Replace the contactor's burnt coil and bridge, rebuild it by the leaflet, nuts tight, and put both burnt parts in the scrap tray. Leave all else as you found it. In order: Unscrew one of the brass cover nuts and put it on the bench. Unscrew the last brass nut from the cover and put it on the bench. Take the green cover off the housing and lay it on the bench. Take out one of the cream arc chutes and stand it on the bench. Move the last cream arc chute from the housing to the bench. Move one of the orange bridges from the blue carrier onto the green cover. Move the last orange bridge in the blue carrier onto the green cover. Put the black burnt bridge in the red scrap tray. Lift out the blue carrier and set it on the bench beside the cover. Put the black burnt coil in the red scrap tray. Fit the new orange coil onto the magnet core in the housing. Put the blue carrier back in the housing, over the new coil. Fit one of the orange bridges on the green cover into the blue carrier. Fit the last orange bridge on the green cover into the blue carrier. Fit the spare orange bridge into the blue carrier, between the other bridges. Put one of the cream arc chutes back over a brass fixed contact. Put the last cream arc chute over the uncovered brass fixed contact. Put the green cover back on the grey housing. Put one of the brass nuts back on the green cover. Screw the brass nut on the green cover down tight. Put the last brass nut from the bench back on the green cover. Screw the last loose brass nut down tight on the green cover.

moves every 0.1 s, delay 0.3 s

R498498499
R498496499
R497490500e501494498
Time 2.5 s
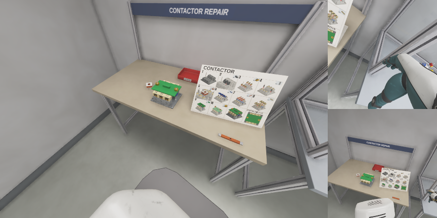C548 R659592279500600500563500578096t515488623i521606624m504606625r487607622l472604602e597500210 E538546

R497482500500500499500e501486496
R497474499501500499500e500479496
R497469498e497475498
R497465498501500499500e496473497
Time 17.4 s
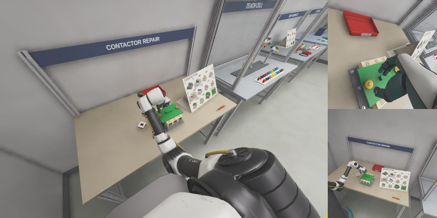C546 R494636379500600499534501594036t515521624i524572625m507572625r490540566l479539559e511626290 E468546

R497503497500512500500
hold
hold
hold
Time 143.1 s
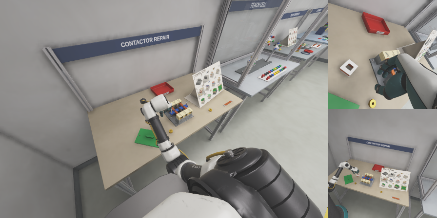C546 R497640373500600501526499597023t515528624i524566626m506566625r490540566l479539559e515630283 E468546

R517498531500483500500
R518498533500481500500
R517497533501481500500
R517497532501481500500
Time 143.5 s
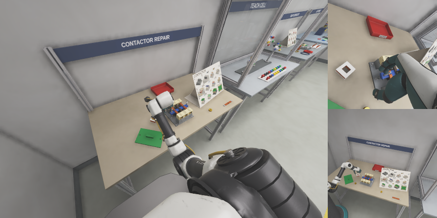C546 R502640381500600500512500599049t515515625i524579626m506579625r490540566l479539559e523630289 E468546

R517497532501481500500
R518497533500481500500
R518497533500481500500
R518497533501482500500
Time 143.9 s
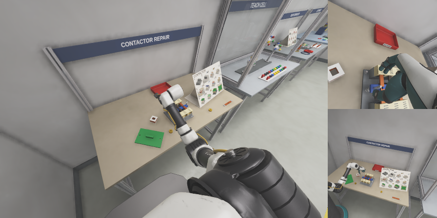C546 R509640394500600500485500599050t515514625i524579626m506579625r490540566l479539559e537624300 E468546

R517498532501482501500
R514498526501483501500
R510500519501486500500
R506506512501492500500
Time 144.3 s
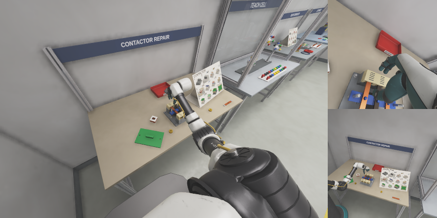C546 R516640408501600500461500592050t515514625i524579626m506579625r490540566l479539559e545615310 E468546

R504512507500497500500
R502510502
hold
hold
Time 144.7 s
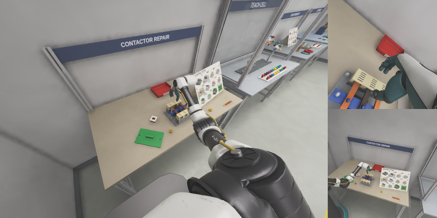C546 R520642415500600500446500584050t515514625i524579626m506579625r490540566l479539559e546608318 E468546

hold
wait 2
R500507499
R500516500
R500521499
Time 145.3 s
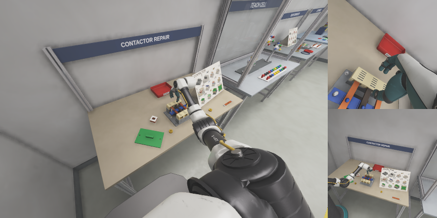C546 R521644416500600500446500584050t515514625i524579626m506579625r490540566l479539559e545608318 E468546

R500517499
R500513499
R500509499
R500504498
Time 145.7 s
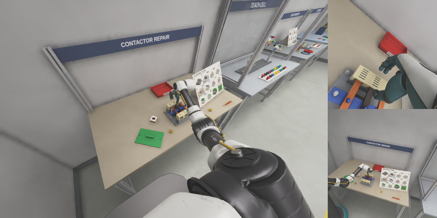C546 R521650416500600500446500584050t515514625i524579626m506579625r490540566l479539559e544608318 E468546

hold
hold
hold
hold
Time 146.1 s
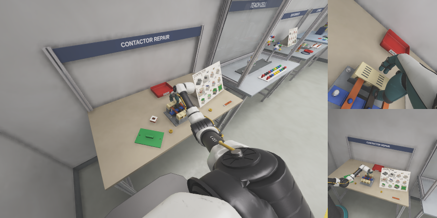C546 R521655416500600500446500584050t515514625i524579626m506579625r490540566l479539559e543609317 E468546

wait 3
Rt500507500i500494500m500495500
hold
Ri500494500m500495500
Rt500505500i500494500m500495500
Rt500500499i499498500m500499500
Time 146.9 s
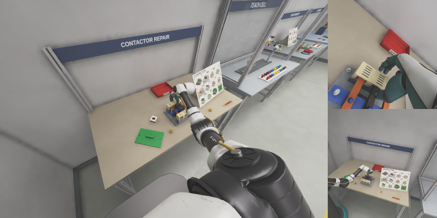C546 R521655416500600500446500584044t515518625i524576626m506577625r490540566l479539559e543609317 E468546

Rt502522494i498488497m499490497r500500498l500500499
Rt504542482i497478493m499481492r500500497l501500498
Rt506549475i497473490m499476489r500500497l501500497
R500497499t506546478i497475491m499478491r500500497
Rt505543480r500500497l501500497
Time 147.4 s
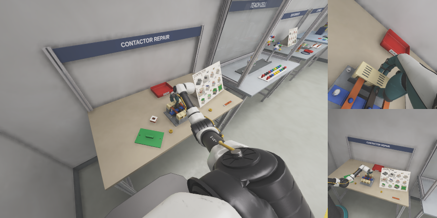C546 R521655416500600500446500584033t515523624i523571625m506571625r490540565l479539559e543609317 E468546

Rt504538484i499478493m500482493r500500497
Rt503531489i500483495m501486495r500500497l500501498
R500495499t502523493i500487497m501490497r500501497l500500498
R500491498t501515496i499491498m500494498l500500498
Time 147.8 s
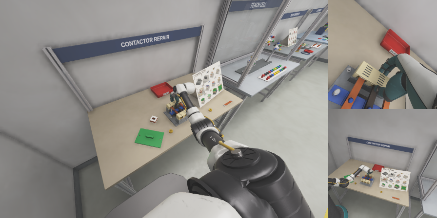C546 R521655416500600500446500584031t515524624i522571625m505571625r490540561l479539555e543609317 E468546

R500487498t501511498i499494499m499495499r500501497l500501498
R499485498t500508499i499495499m499497499
R499484498t501508499r499501499
R500482498t501513498i499493499m500495499r499502500l500501500
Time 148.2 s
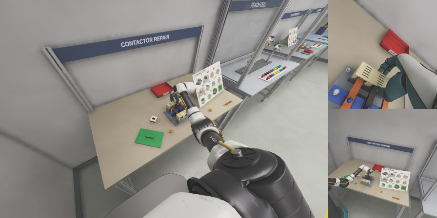C546 R521653416500600500446500584033t515523624i524571625m507571625r490541558l479539553e543609317 E468546

R500484499t502520495i499490498m500492498
Rt502521494m500491497r500501499
Rt502520495i499489497m500490497l500501499
R499497498t501517496i499490498m499491498
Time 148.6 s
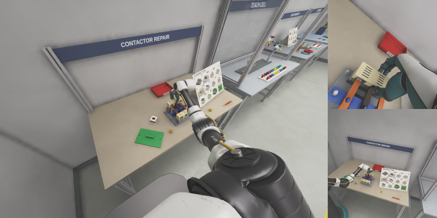C546 R521648416500600500446500584033t515523625i524571626m506572625r490542557l478541552e545608317 E468546

Rt501516497m499492498
R500495498t501514497i499491498m499493498
R501486498t501513497i499492498m500494498
R503477498t501510498i499494499m500496499
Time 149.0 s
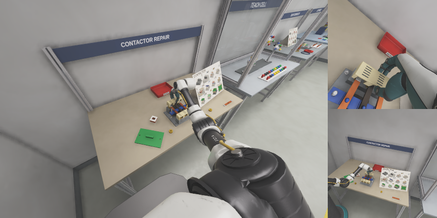C546 R521647416500600500446500584033t515523624i524571626m506571625r490543556l478542551e545608318 E468546

R506476497501503500500t501508498i499495499
R510483497500507500500m500497499r500500501l501499501
R514491496500512500500
R517495496500517500500t502514497i499493498m500495498
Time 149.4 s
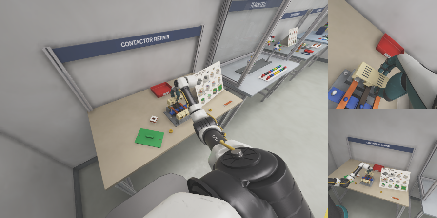C546 R522641416500600500446500584034t515522625i524570626m506571625r490543556l478542551e546607318 E468546

R521498495500519499500t502520495i499490498m500491497
R523497495500520499500t503525493i499487497m499489496
R523497495500520500500t503527492i499486497m499488496r500500499l500501500
R523498495500520500500t503525493r500501499
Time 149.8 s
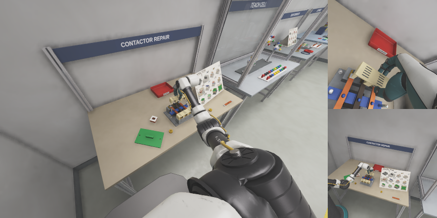C546 R528639415500600500463500593033t515522624i524570625m506571625r490542557l479541552e550608316 E468546

R524498495500520500500t502524494i498488497m500489497
R524498494500519499500t502521495i498489497m500491497l500500499
R523498494500519499500t502518496i499491498m500493498
R523497495500520499500t501513497i499493498m500495498
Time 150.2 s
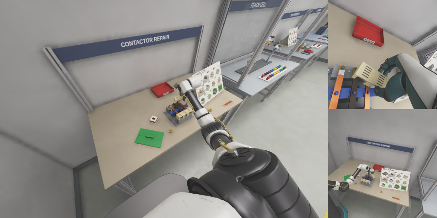C546 R537639414500600500490500599032t515523624i524570626m506570625r490543556l478542551e555610313 E468546

R524497495500520500500t501510498i500494499m500496499
R524497495500520500500t501508499i500495499m500497499l501500501
R524498495500520499500t501510498m500496499
R524498494499520499500t501513498i499493499m500495499
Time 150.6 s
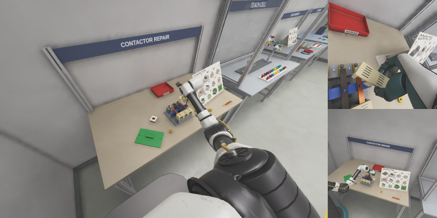C546 R547639412501600500517500599033t515522624i524570626m506571625r490543556l478542551e558611311 E468546

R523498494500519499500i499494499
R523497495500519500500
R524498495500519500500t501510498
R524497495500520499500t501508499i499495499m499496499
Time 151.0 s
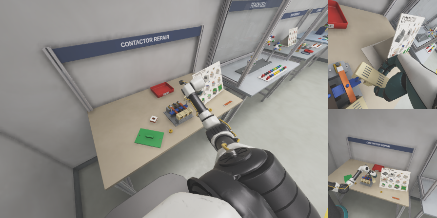C546 R557639410501600499544500590034t515522625i524571626m507571626r490543556l478542551e560610311 E468546

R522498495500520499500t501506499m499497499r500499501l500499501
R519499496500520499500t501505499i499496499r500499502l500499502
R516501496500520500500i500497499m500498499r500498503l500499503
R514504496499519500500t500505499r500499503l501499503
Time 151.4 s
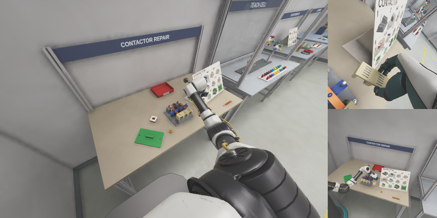C546 R566639409501600499566500575034t515522625i524571626m506571626r490543556l478542551e561609311 E468546

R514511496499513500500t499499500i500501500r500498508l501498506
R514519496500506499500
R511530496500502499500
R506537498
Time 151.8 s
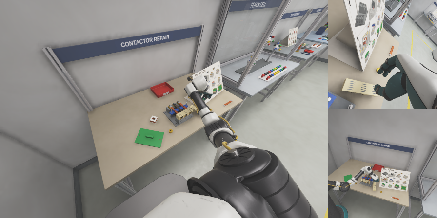C546 R573640408500600498584501555027t516526624i524568625m506569625r490541560l479540555e558607314 E468546

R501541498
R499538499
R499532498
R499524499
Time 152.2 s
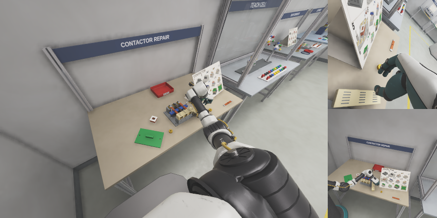C546 R577654407501600498585500552029t515525624i523569625m506569625r490540566l479539559e557609313 E468546

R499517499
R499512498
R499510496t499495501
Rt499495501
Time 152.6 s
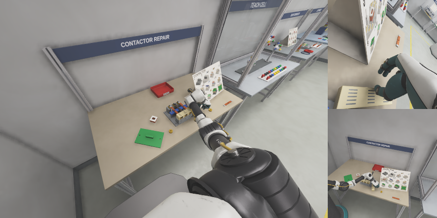C546 R577666408501600498585500552027t516527624i523569625m506569625r490540566l479539559e552611313 E468546

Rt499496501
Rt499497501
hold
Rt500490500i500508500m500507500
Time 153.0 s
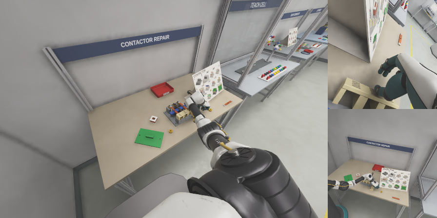C546 R577669407501600498585500552029t515525624i523569625m506569625r490540566l479539559e551611314 E468546

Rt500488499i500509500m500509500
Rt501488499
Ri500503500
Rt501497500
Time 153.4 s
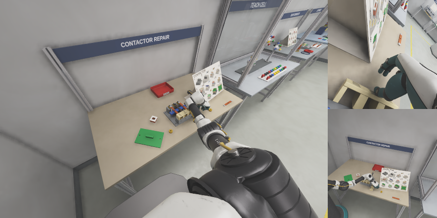C546 R577669407501600498585500552039t514519625i524573625m506573625r490540566l479539559e551611314 E468546

Rt501499500
R499496498
R499490499t500501500
R499483499
R500477498t500501500
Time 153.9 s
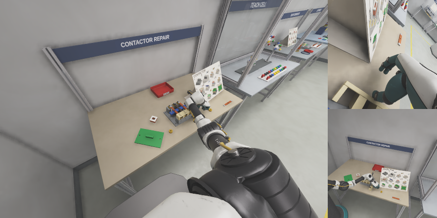C546 R577669407501600498585500552051t515512624i524578625m506578625r490540566l479539559e551611314 E468546

R500477498t500501500
R500483498t500502500
hold
hold
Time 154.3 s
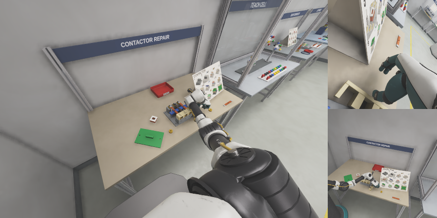C546 R577664407501600498585500552050t515513624i524578625m506578625r490540566l479539559e553611313 E468546

R499497499
R499489499
R500480499
R500472498
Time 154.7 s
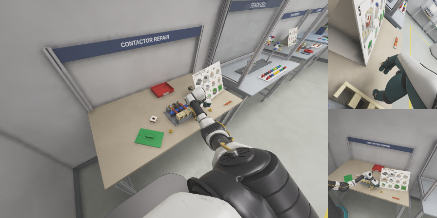C546 R577661407501600498585500552048t515515624i524578625m506578625r490540566l479539559e554610313 E468546

R500469498
R500468498
R500468499
R499472499
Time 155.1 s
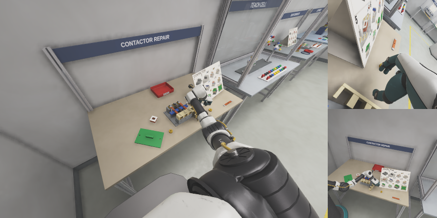C546 R577654407501600498585500552048t515515624i524578625m506578625r490540566l479539559e556610313 E468546

R499478499
R499487498
hold
hold
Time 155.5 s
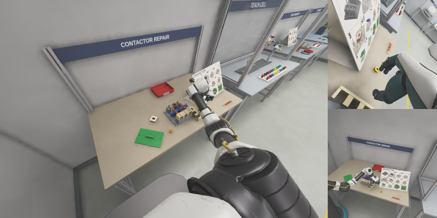C546 R577643407501600498585500552048t515515624i524578625m506578625r490540566l479539559e559607314 E468546

hold
B500498500
B498493500
R500498499 B496486500
B494479500
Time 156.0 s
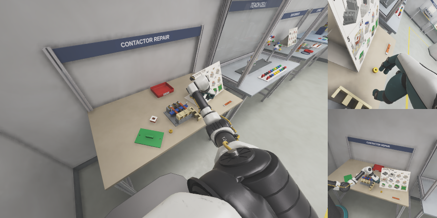C546 R577640407501600498585500552048t515515624i524578625m506578625r490540566l479539559e560606314 E468546

B492473499
B490467499
B489462500
B489460500
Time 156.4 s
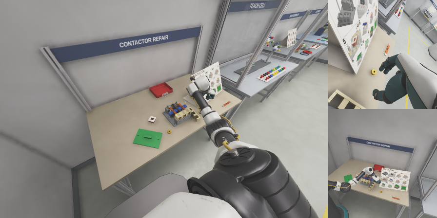C546 R578640407501600498585500552048t515515624i524578625m506578625r490540566l479539559e561606315 E469546

B489459500
B489460499
B489462499
R498497498 B490464499
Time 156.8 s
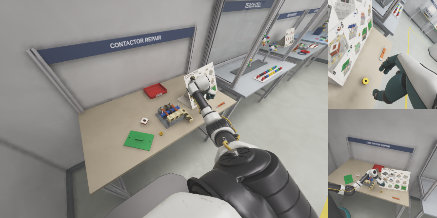C546 R577640407501600498585500552048t515515624i524578625m506578625r490540566l479539559e560606315 E469546

B491469500
B493475500
B495482500
B497489500
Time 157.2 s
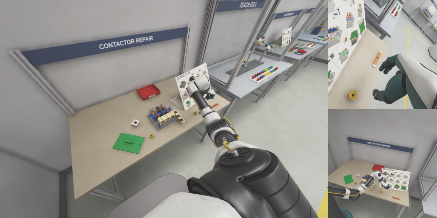C546 R577640407501600498585500552048t515515624i524578625m506578625r490540566l479539559e559606314 E468546

hold
hold
hold
hold
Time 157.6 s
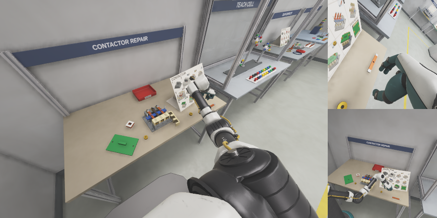C546 R576640407501600498585500552048t515515624i524578625m506578625r490540566l479539559e558606314 E468546

hold
hold
hold
hold
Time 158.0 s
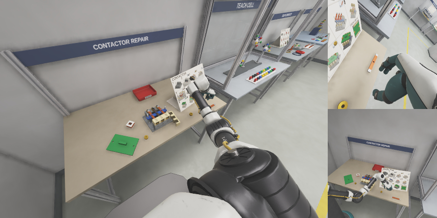C546 R577640407501600498585500552048t515515624i524578625m506578625r490540566l479539559e560606315 E469546

hold
hold
R492498496501494503500
R484498493502488506500
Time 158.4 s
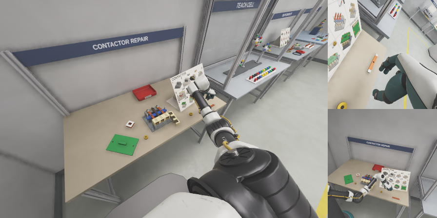C546 R577640407501600498585500552048t515515624i524578625m506578625r490540566l479539559e559606314 E468546

R479498490503484508500
R477498490503483509500
R476498490502483510500
R476498490502483510500
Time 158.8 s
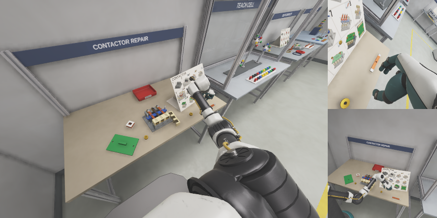C546 R574640406498600499581502558048t515515624i524578625m506578625r490540566l479539559e563607312 E469546

R475498490502482510500
R475498491503482510500
R475499491503482510500
R475499491503483510500
